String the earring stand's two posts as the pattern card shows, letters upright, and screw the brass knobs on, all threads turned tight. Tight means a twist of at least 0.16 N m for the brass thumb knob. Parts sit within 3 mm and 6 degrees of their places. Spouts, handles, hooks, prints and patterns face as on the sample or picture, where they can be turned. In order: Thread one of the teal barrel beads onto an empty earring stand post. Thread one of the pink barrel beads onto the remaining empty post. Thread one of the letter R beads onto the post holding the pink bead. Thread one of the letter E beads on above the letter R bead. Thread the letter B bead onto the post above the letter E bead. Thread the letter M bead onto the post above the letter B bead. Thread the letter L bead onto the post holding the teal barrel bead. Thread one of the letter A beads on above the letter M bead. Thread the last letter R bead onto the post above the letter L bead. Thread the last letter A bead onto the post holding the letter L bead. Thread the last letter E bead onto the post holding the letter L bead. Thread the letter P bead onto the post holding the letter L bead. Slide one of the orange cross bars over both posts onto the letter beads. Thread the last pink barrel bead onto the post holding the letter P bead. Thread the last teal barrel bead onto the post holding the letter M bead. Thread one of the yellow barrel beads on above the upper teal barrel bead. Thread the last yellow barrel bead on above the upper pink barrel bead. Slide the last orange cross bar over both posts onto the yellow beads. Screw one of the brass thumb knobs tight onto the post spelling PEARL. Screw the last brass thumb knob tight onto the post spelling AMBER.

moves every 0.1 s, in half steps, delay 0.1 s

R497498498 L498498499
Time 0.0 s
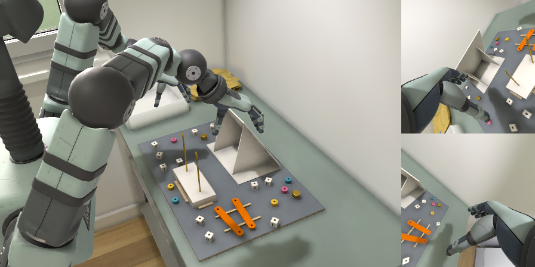C535 R513627431499600500599501517081t513490603i518589604m503590605r489590602e461565366 L469651505500600499402499482080t513510603i518411604m503411605r489410602e435558457

B499504503
B495513510
R497500500 B490525520
B486537529
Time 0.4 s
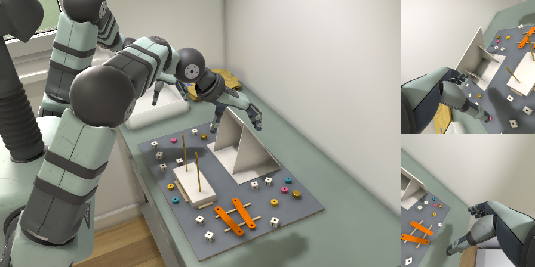C535 R511627435499600501598501519081t513490603i518589604m503590605r489590602e460565369 L466651508499600500402499480080t513510603i518411604m503411605r489410602e433558459

B483546535
L492502507 B480550538
L497500500 B480551539
B481548538
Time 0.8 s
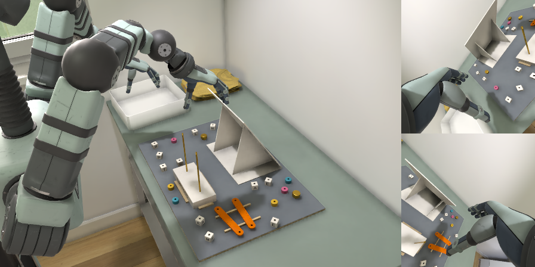C535 R492627467499600500595501530081t513490603i518589604m503590605r489590602e451565392 L440652535500600499405499470080t513510603i518411604m503411605r489410602e415558479

B484542533
B487533526
B492522517
B496509508
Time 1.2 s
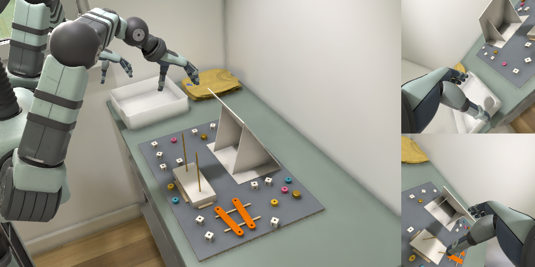C535 R475627491500600499592501538081t513490603i518589604m503590605r489590602e440565413 L416652553500600499408500461080t513510603i518411604m503411605r489410602e396558497

hold
hold
hold
hold
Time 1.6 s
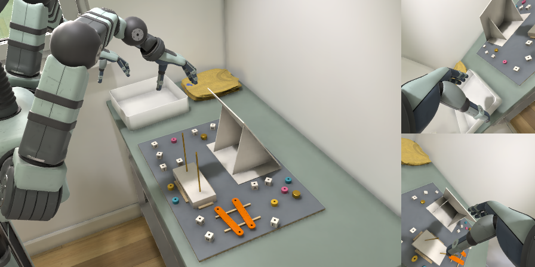C535 R475627490499600500592501539081t513490603i518589604m503590605r489590602e439565416 L416651553499600499408499461080t513510603i518411604m503411605r489410602e393558499

hold
hold
hold
hold
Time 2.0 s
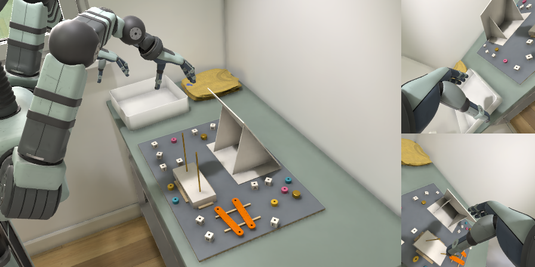C535 R473627492500600500592501539081t513490603i518589604m503590605r489590602e438565417 L415652554500600499408499460080t513510603i518411604m503411605r489410602e393558499

hold
hold
R496506499e500510503 L497508500e500510503
R497522498e500526503 L498522499e502524501
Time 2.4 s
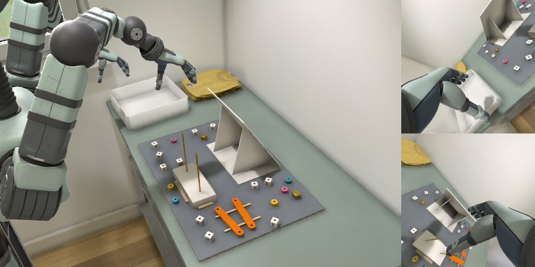C535 R474627492499600500592501539081t513490603i518589604m503590605r489590602e438565416 L415652554500600499408499460080t513510603i518411604m503411605r489410602e393558499

R500538497e500540503 L500536497e503538502
R501548496e503544502 L500546497e504544505
R500550497e503546502 L498550496e503546510
R500544497e503544502 L498546496e504544505
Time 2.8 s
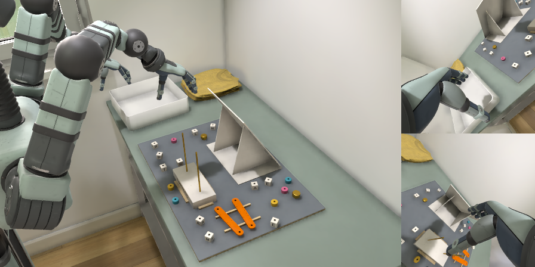C535 R474637492499600500592501539081t513490603i518589604m503590605r489590602e439572417 L415661554500600499408499460080t513510603i518411604m503411605r489410602e393565500

R497540498e500542503 L498540496e502542501
R498532496e499540502 L500532497e500540497
R498520496e494534501 L500518497e499534492
hold
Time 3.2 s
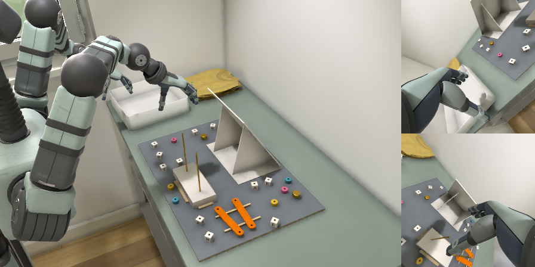C535 R474645492499600500592501539081t513490603i518589604m503590605r489590602e439581417 L415669554500600499408499460080t513510603i518411604m503411605r489410602e393574500

hold
hold
hold
hold
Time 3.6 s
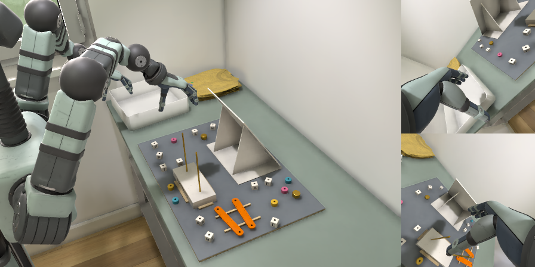C535 R474645492499600500592501539081t513490603i518589604m503590605r489590602e438583416 L415669554500600499408499461080t513510603i518411604m503411605r489410602e393576499

hold
Lr500506501
Li501500500m501500500r500528499
Li502500500r501552479
Lm502500500r502547457
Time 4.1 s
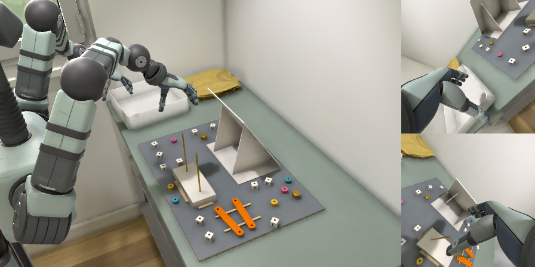C535 R474645492499600500592501539081t513490603i518589604m503590605r489590602e438583416 L415669554500600499408499460080t513510603i518411604m504411605r489420603e393576499

Lr500526460
Lr500505475
Lr501501493
Lr501499496
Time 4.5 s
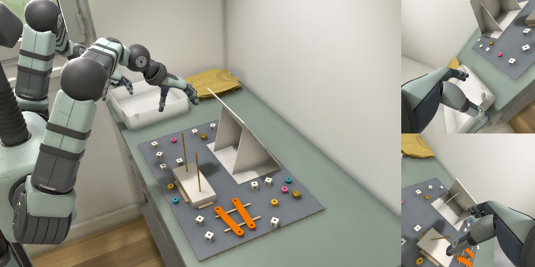C535 R474645492499600500592501539081t513490603i518589604m503590605r489590602e438583416 L415670554500600499408499460080t513510603i520411604m505411605r491467560e393576499

hold
Rr500495501
Ri501500500m501500500r500472498 Lr500500499
Ri502500500m502500500r501448478
Rr502454460
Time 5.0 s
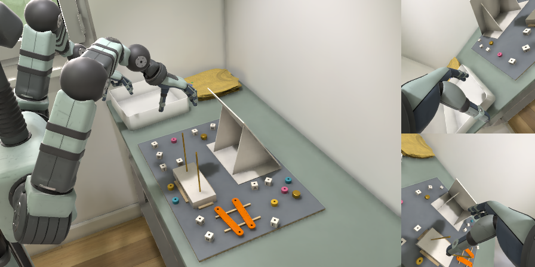C535 R474645492499600500592501539081t513490603i518589604m504590605r489580603e438583416 L415670554500600499408499460080t513511603i520411604m506411605r492466556e393576499

Rr501475459
Rr501494477
hold
Rr500500495
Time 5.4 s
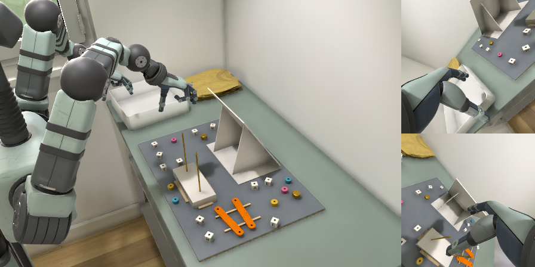C535 R474645492499600500592501539081t513489603i520589604m505590605r491534560e438583416 L415670554500600499408499460080t513511603i520411604m506411605r492466556e393576499

R505498496t500503501i500494501m500497500 L500500493500502500500t500497501i500506501m500503500
R516498495502498501500t500506501i500491501m500493500 L504500485500506500500t500494501i500509501m500507500e512504497
R536496489506496502500t500509501i500489501m500491500 L512500471500510500500t500491501i500511501m500509500e527508488
R562496481509492502500t500510500i500490500m500490500 L524502451500518500500t500490500i500510500m500510500e531508478
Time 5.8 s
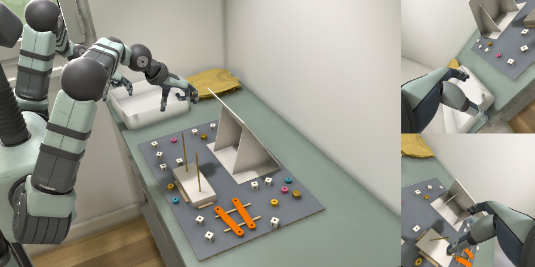C535 R475645492499600500592501540080t513492604i520583605m505586605r491534555e439584416 L415670553500600499407499462080t513508604i520417605m505414605r492466556e394577499

R585496474510490503500t500511500i500489500m500489500 L535504434500526500500t500489500i500511500m500511500e524506471
R599498472511488506500t500511500i500489500m500489500 L539508422500532500500t500489500i500511500m500511500e520504467
R603502470512488507500t500511500i500490500m500489500 L541514416501534498500t500489500i500510500m500511500e520504467
R602510467514486505500t500511500i500496500m500490500 L541516416501534498500t500489500i500504500m500510500e524508468
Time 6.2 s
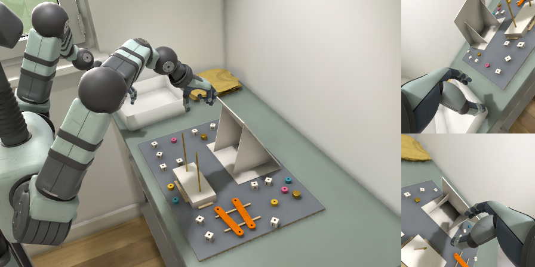C535 R493645488496600507589501546053t513505604i520569606m505573605r491534555e450586408 L422671540499600499402499480053t513495604i520431606m505427605r492466556e399578492

R600524463514486505500t500504500i500496500m500495500 L541518416500536500500t500496500i500504500m500505500e520506470
R594540461512488507500t500503500m500496500 L542520414500536500500t500497500m500504500e517508470
R587554460512488507500t500502500 L542522414500534500500t500498500
R576566462512488507500t501513498i500493499m500493498r500500499 L541524416500534500500t501487498i500507499m500507499r500500498e520512473
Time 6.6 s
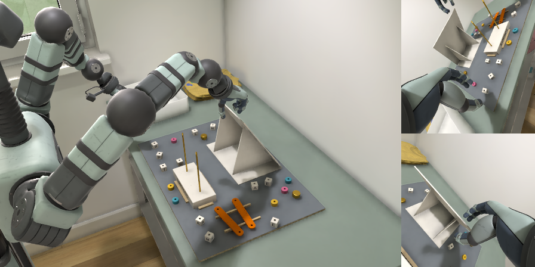C535 R515650481489598516584501555037t513514605i520563606m505564605r491534555e463595400 L432675522500600500400500506037t513486605i520437606m505436605r492466556e403579485

R566574462511490506500t500501500i501500500m500499500r500500501 L540524417498534499500t500499500i501500500m500501500r499500500e504502488
R560580463508490503500i500502500m500501500r500500501 L538524419498534499500i500498500m500499500r500500501e494496501
R556584465506492502500t499495501 L538526419500534500500r500500501e493496510
R555588466505496504500 L541526418500536500500t500502500e498498519
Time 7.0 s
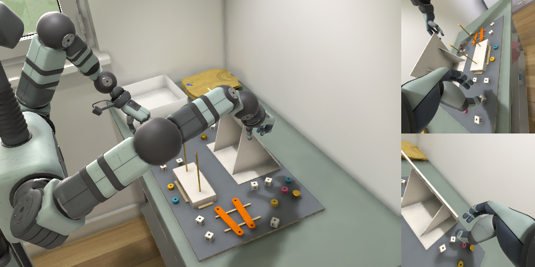C535 R531666474483596522579500562031t513518604i520561605m505561605r491534556e473608394 L442681503499600499405499532030t513482604i520439605m505439605r491466555e405580481

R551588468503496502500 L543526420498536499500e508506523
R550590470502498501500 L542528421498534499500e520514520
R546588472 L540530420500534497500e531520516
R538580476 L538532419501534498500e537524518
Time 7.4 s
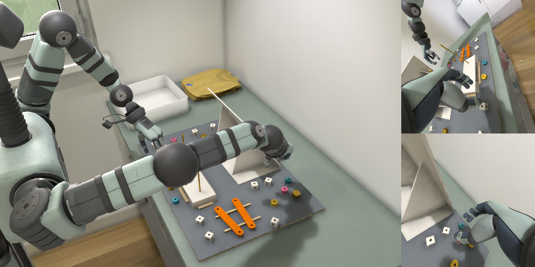C535 R543686467480595523577500564034t512516605i520563605m505562605r491534556e480623395 L451687486499600500417500556034t513484604i520437605m505438605r492466556e406581484

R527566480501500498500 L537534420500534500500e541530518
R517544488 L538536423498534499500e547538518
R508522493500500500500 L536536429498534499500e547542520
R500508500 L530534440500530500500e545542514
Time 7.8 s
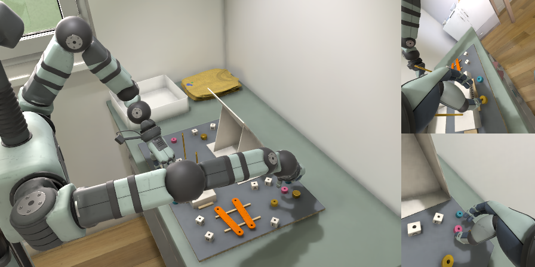C535 R550701463480595524577500564034t512516605i520563605m505562605r491534556e482636398 L460695469500600500434500575034t513484604i520437605m505438605r492466556e415587488

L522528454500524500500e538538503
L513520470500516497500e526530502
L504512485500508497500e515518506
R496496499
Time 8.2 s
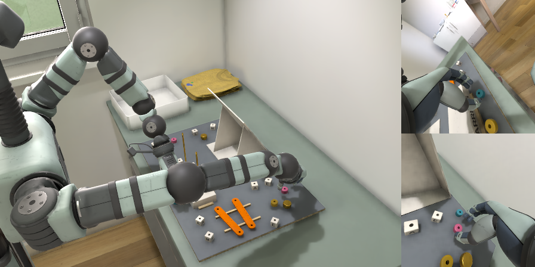C535 R551702463480595524577500564034t512516605i520563605m505562605r491534556e482638399 L466701458500600500449500586034t513484604i520437605m505438605r492466556e422594489

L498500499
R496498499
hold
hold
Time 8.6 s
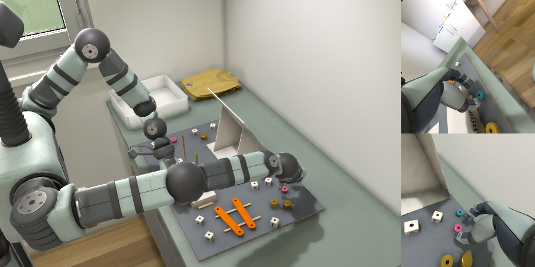C535 R551702463480595524577500564034t512516605i520563605m505562605r491534556e482638399 L467702458500600500450500587034t513484604i520437605m505438605r492466556e423595489

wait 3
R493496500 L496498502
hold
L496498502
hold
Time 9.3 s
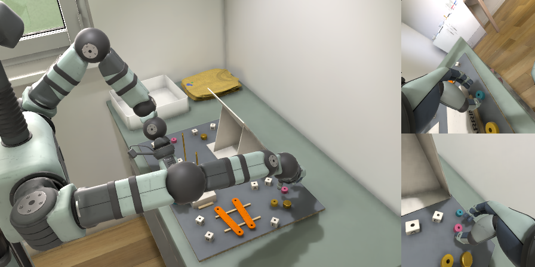C535 R550702463480595524577500564034t512516605i520563605m505562605r491534556e482637398 L466702458500600500450500587034t513484604i520437605m505438605r492466556e422595490

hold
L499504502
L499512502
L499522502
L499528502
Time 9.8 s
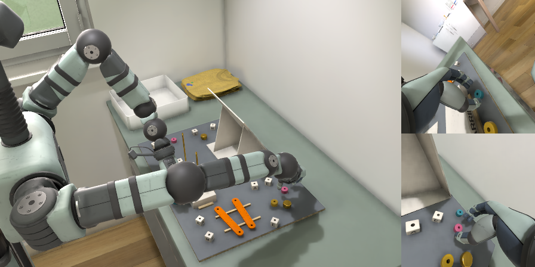C535 R550702463480595524577500564034t512516605i520563605m505562605r491534556e482637398 L466704458500600500450501587034t513484604i520437605m505438605r492466556e423596490

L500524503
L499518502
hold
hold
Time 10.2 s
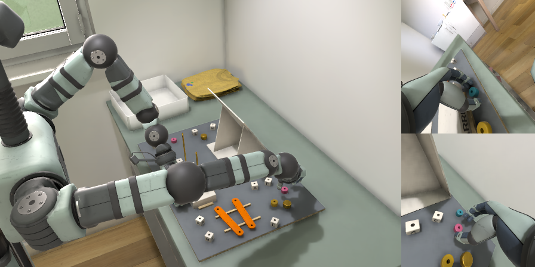C535 R550702463480595524577500564034t512516605i520563605m505562605r491534556e482637398 L466709458500600500450500587034t513484604i520437605m505438605r492466556e426600490

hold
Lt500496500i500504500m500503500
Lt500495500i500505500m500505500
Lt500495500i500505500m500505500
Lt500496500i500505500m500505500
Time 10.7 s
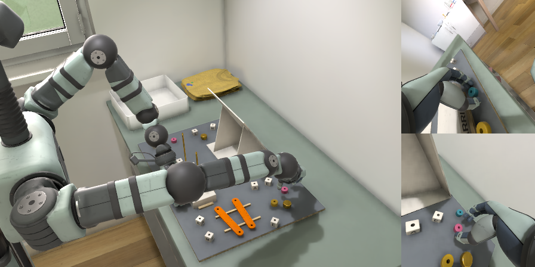C535 R550702463480595524577500564034t512516605i520563605m505562605r491534556e482637398 L466709458500600500450500587028t513481604i520440605m505440605r492466556e426600490

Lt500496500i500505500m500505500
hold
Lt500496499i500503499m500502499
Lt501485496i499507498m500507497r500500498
